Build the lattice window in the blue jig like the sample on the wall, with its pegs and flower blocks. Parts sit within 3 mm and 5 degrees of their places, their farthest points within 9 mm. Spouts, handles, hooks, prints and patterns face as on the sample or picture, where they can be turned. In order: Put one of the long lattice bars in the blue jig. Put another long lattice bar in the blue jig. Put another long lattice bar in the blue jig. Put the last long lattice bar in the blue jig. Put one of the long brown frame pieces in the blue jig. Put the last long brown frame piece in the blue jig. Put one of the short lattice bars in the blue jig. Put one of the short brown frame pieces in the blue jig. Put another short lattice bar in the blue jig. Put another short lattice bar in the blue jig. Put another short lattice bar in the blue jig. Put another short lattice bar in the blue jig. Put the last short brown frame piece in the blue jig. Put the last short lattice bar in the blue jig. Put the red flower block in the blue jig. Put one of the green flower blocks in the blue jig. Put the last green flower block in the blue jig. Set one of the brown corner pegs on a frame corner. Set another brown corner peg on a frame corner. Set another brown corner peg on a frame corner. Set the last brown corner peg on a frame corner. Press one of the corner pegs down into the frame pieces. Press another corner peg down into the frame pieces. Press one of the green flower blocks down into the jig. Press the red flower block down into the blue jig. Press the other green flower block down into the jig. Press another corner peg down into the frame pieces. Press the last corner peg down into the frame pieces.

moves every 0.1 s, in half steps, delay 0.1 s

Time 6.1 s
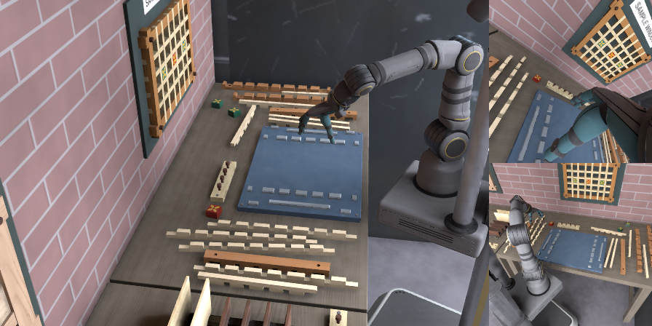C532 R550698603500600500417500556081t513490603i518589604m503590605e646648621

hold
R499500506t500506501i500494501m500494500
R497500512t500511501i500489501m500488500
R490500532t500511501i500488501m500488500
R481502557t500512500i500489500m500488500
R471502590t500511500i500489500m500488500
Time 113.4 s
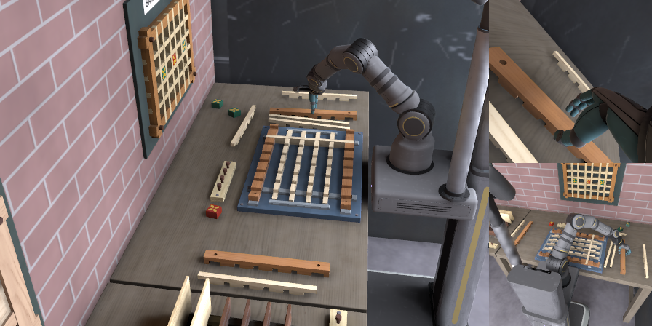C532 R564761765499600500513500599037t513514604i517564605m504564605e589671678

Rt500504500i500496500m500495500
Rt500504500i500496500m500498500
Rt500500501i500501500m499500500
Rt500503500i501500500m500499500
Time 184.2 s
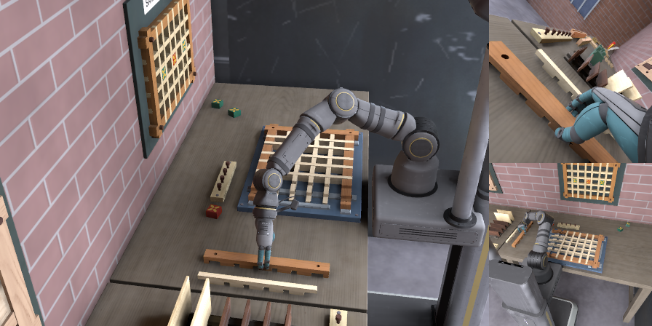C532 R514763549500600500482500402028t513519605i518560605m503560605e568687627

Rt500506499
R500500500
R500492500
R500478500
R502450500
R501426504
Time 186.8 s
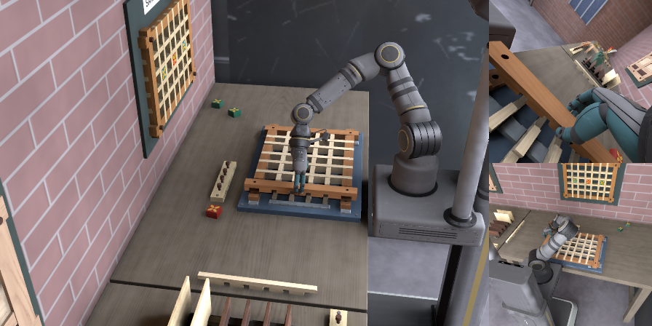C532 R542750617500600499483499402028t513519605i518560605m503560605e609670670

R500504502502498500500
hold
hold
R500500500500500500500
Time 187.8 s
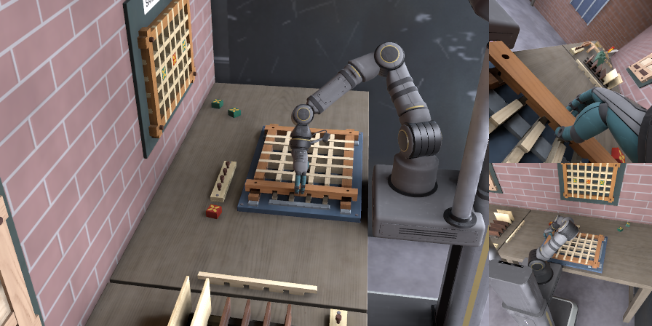C532 R542751618500600500483500401028t513519605i518560605m503560605e609670670

R500508500
R500510500
R500510500
R500508500
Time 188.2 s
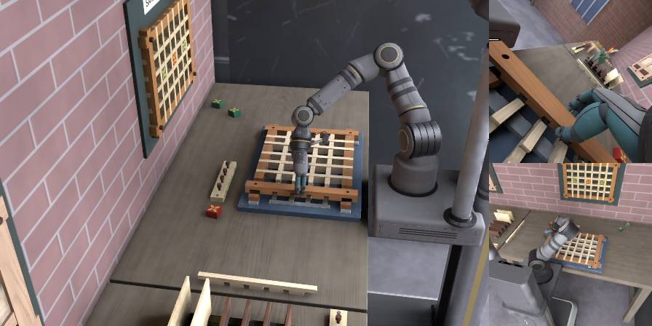C532 R542752618500600500483500401028t513519605i518560605m503560605e608671670

hold
hold
R500502502t501509498i499494499m500497500
R497500503t502520494i499488497m501494499
Rt504531488i499480494m501490497
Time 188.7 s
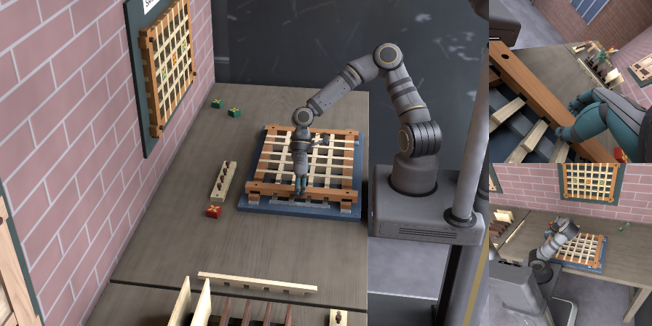C532 R542753618500600500483500401027t513520605i517559605m503560605e608671670

Rt504535484i499477492m501488496
R498504500i499476491m500487495
R498508500
R498512500m500486495
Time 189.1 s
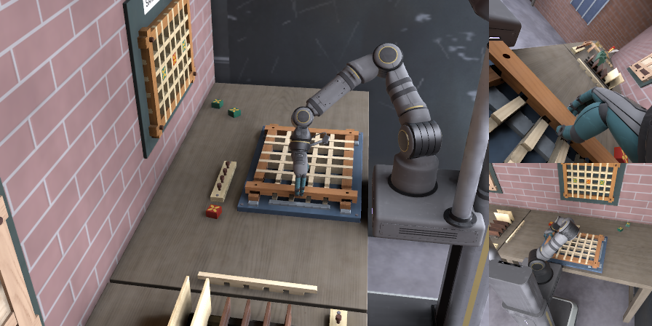C532 R542753618500600500483500401025t513522605i516559605m504560605e608671670

R498516501500500500500
R498520501
R498522501
R498524501
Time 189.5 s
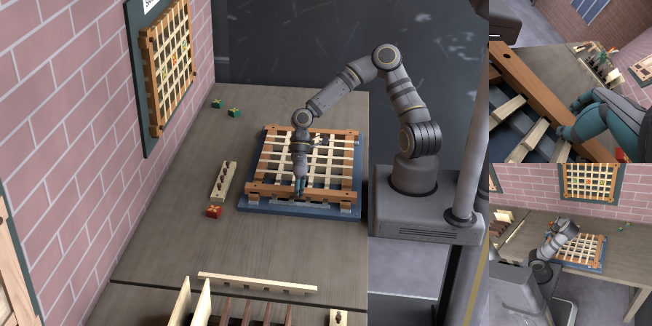C532 R542755618500600500484500401025t513522604i515559605m503559605e607672671

R498524501
R498526501
R500526502
R500518500
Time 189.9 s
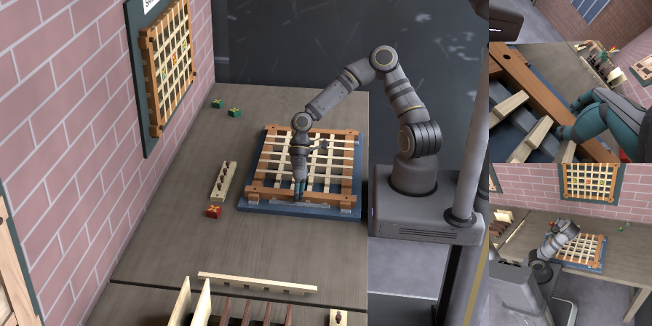C532 R541758618500600500484500401025t513521604i515559605m503559605e606674671

R502516500
hold
R502512500
R500512502
R498512501
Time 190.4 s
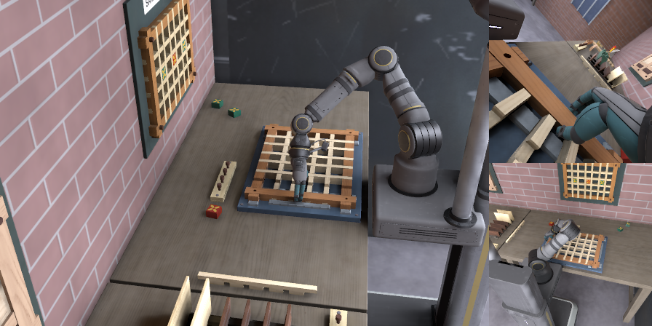C532 R542759618500600500484500401025t513521604i514558605m503559605e605674671

Rt503534485m500488496
R498510501
R498510501
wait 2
R498508501t501519495i502487497m501494499
R498506501t499500500i500499500m500499500
Rt500499500i500501500m500501500
Rt500499500i499502500m500502500
Rt500499500i499503500m500503500
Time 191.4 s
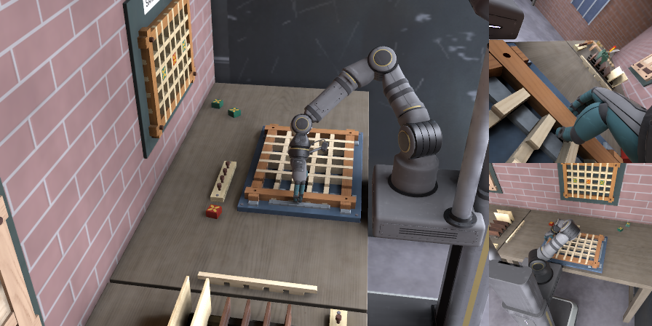C532 R541759618500600500484500401028t512518605i515559605m503559605e605674671

R498504501t500498499i499504500m500504500
Rt500494499i500507500m500507500
R500502502i501509501m500507501
R500494502t500494500i502509501m501507501
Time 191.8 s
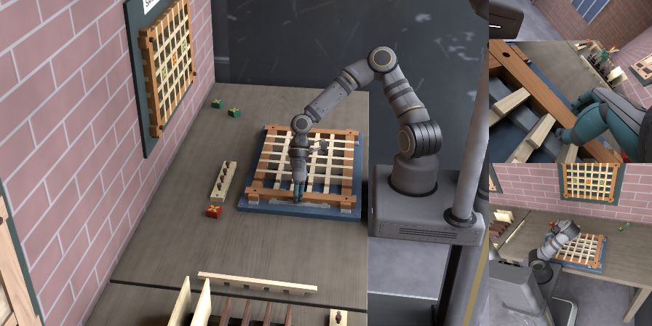C532 R541759618500600500484500401035t513517604i515564605m503565605e605674671

R500484500i502508501
R499466496t500500501i503503500
R495452488t500503501i502498500m500497500
R487456470t500506501i501490500m500491500
